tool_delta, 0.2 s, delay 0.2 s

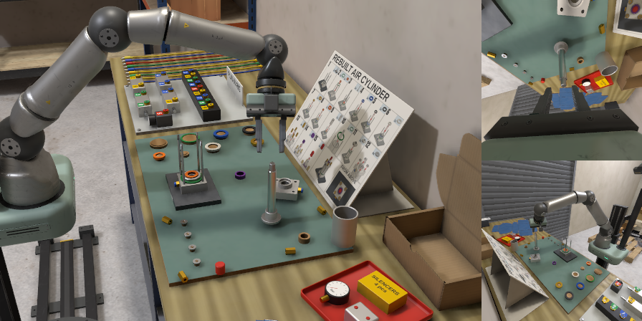R 63 601 1132, -2 83 -56, 100 0 -3, 39. Base. Camera 1667, 0 49 87, 100 1 0

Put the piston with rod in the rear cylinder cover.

R484504512497502497500
